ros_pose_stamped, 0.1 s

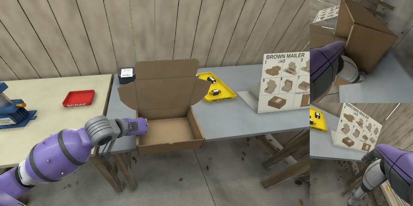R 477 -458 992, 17 -3 -99, 97 -17 17, 96, tips 15 -12 123, 21 105 124, 4 107 126, -12 107 122. L 478 212 806, 54 30 -78, -49 87 0, 4, tips 15 -39 124, 21 -57 125, 4 -59 125, -13 -60 121. Base. Head 19 42. Camera 178 27 1275, 70 24 -67, 33 -95 0
right_pose: {position: {x: 0.4770, y: -0.4578, z: 0.9921}, orientation: {x: 0.764, y: 0.640, z: 0.053, w: 0.066}}
right_gripper: {position: 0.0960}
right_thumb: {thumb_x: 0.0153, thumb_y: -0.0118, thumb_z: 0.1231}
right_index: {index_x: 0.0214, index_y: 0.1054, index_z: 0.1244}
right_middle: {middle_x: 0.0045, middle_y: 0.1066, middle_z: 0.1257}
right_ring: {ring_x: -0.0124, ring_y: 0.1069, ring_z: 0.1219}
left_pose: {position: {x: 0.4779, y: 0.2116, z: 0.8058}, orientation: {x: -0.237, y: 0.914, z: 0.083, w: 0.319}}
left_gripper: {position: 0.0041}
left_thumb: {thumb_x: 0.0150, thumb_y: -0.0391, thumb_z: 0.1244}
left_index: {index_x: 0.0213, index_y: -0.0575, index_z: 0.1252}
left_middle: {middle_x: 0.0039, middle_y: -0.0590, middle_z: 0.1247}
left_ring: {ring_x: -0.0127, ring_y: -0.0597, ring_z: 0.1215}
base: {forward: 0.0000, left: 0.0000, turn_left: 0.000}
head: {pan: 0.332, tilt: 0.736}

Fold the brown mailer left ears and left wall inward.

right_pose: {position: {x: 0.4772, y: -0.4579, z: 0.9914}, orientation: {x: 0.764, y: 0.640, z: 0.053, w: 0.066}}
right_thumb: {thumb_x: 0.0151, thumb_y: -0.0119, thumb_z: 0.1235}
right_index: {index_x: 0.0214, index_y: 0.1056, index_z: 0.1243}
right_middle: {middle_x: 0.0045, middle_y: 0.1068, middle_z: 0.1256}
left_pose: {position: {x: 0.5084, y: 0.2428, z: 0.8058}, orientation: {x: -0.238, y: 0.912, z: 0.084, w: 0.323}}
left_gripper: {position: 0.0000}
left_thumb: {thumb_x: 0.0180, thumb_y: -0.0648, thumb_z: 0.1134}
left_index: {index_x: 0.0201, index_y: -0.0426, index_z: 0.1192}
left_middle: {middle_x: 0.0042, middle_y: -0.0532, middle_z: 0.1224}
left_ring: {ring_x: -0.0124, ring_y: -0.0573, ring_z: 0.1206}
